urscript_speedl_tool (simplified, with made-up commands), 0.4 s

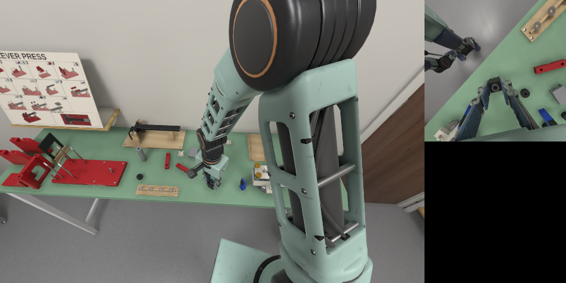R -1 654 329, 0 100 0, -82 0 57, 27. Base. Camera 712, 0 77 64, 100 0 0

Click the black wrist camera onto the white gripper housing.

speedl(in_tool([-0.031, -0.055, -0.197, 0.00, 0.01, -0.15]), a=5)
rq_move(223)
set_base([0.000, 0.000, 0.000])
